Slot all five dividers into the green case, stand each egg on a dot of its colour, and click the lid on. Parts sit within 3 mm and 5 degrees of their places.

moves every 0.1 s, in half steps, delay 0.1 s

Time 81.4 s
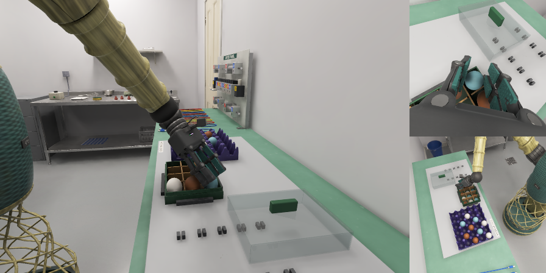C517 R502566381561571464443507418040e430453315

hold
hold
R500500500500500500510
hold
hold
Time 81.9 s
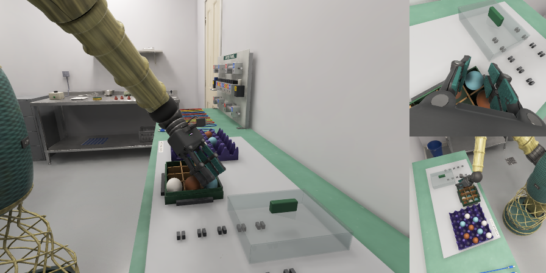C517 R502566381561571464443508418046e430453314

hold
hold
hold
R498478500
R499454506
R496440533498492500500e481474505
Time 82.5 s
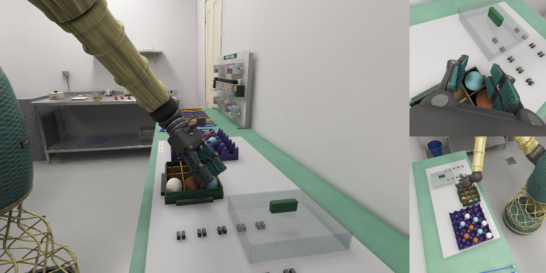C517 R502565381561571464443507418050e429452314

R493442564498482500500e487476520
R492460595498478500500e500478545
R491480615498474500500e511484567
R489494626498472502500e519490576
R487498628498472502500e519494578
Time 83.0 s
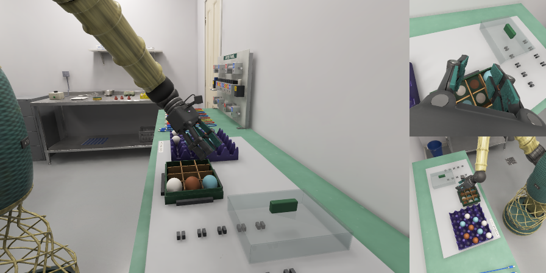C517 R500553400565571473456506410050e427446323

R487500626498472500500e519498578
R487502626498472500500e517502578
R487502626500472500500e517502576
R489500626500472500500e515506575
R489500626500472500500e512508573
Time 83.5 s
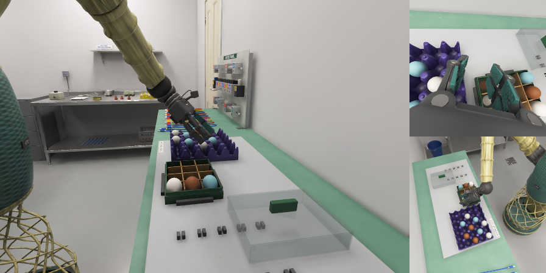C517 R497553434570571488480503402050e432445345

R487502624498472500500e510510573
R486502622498472500500e510512571
R488506618500472500500e512516569
R491510599500476500500e510516559
R491514579500480500500e508518547
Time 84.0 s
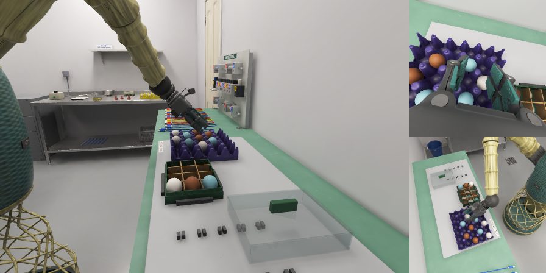C517 R494553467570571504505501400050e435448366

R495516552500486498500e509518531
R497518529500492498500e509516517
R500512510502496500500e505508505
R500504502
hold
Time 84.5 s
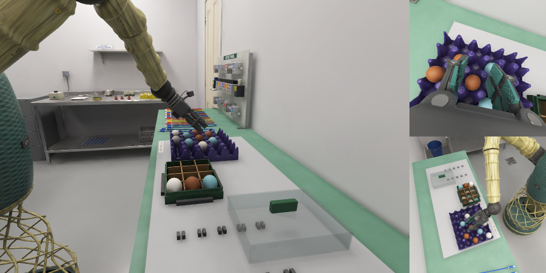C517 R492557480570571511516500401050e437451374

hold
hold
R500512500
R502524498
R502530498
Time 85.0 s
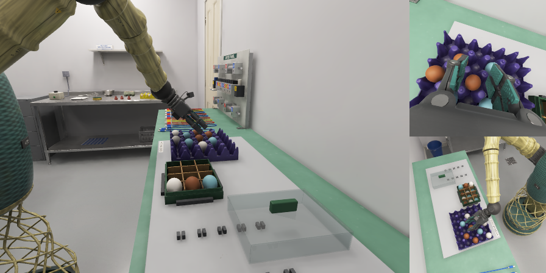C517 R492559480570571512517501401050e437452374

R500528500
R498524500e511514506
R498518500e511514502
R500510500
R500504500
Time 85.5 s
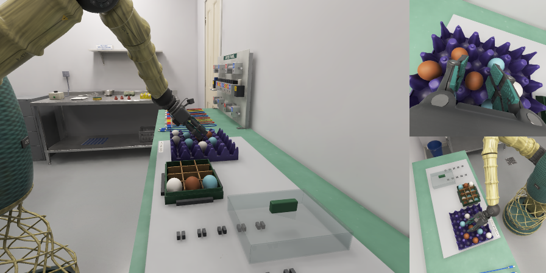C517 R493565479570571512517500401050e440455376

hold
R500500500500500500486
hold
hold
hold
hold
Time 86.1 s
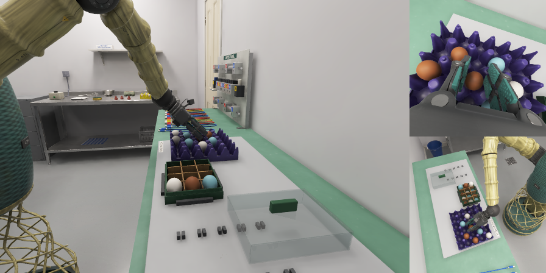C517 R493565479570571512517500401039e440455376

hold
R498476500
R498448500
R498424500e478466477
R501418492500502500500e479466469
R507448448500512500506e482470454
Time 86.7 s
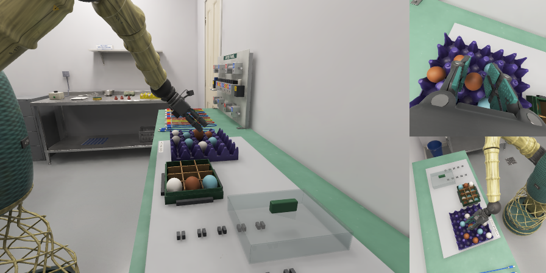C517 R492554479570571512516500401040e437451374

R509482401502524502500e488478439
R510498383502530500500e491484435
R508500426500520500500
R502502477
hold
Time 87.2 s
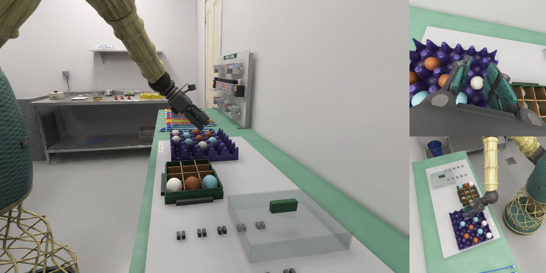C517 R495549459571571501500502400036e433445360

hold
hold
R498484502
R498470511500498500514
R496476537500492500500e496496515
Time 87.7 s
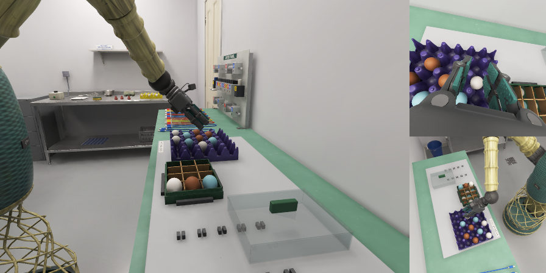C517 R495547460570571501499502400036e433444360

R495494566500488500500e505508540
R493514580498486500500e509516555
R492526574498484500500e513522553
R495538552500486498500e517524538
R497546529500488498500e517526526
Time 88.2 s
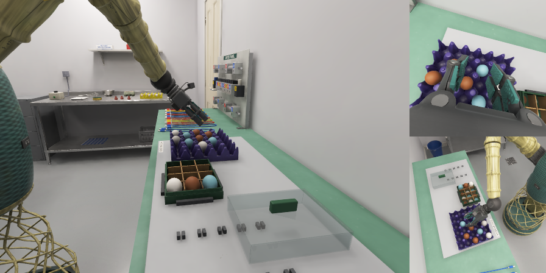C517 R493549477570571508511500401050e434446370

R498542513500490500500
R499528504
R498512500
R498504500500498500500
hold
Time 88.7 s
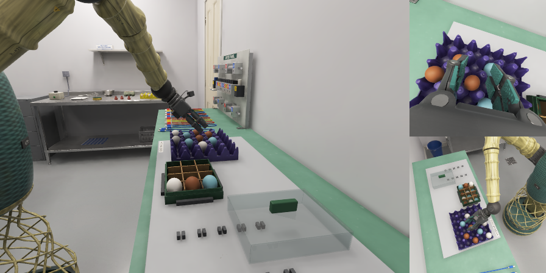C517 R493557479570571512516500401050e437451374

hold
hold
R500512500
R500524500
R498528500e511514506
R498526498e511516506
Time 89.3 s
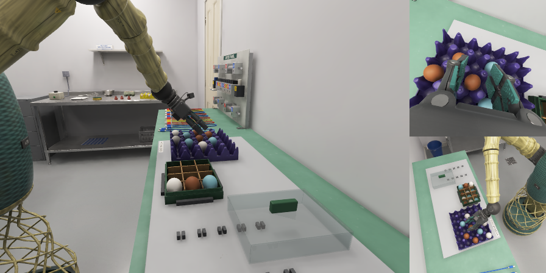C517 R493559479569571512517500401050e437452375

R500524498e509514507
R500520500
R498510502
R498504500
hold
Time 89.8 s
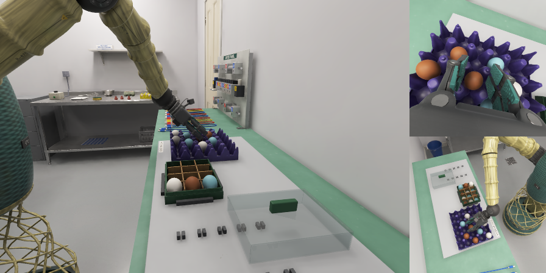C517 R493565479569571512517500401050e439455376

R500500500500500500486
hold
hold
hold
hold
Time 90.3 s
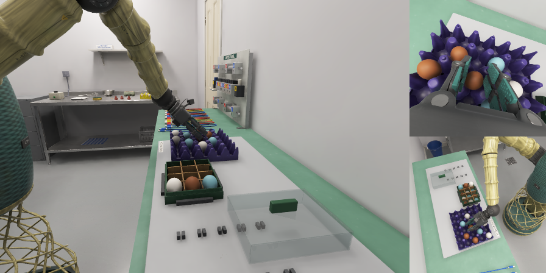C517 R493565479569571512517500401039e439455376

hold
R500476500
R500450500e485476484
R498424500e480468475
R501418492500502500500e477464471
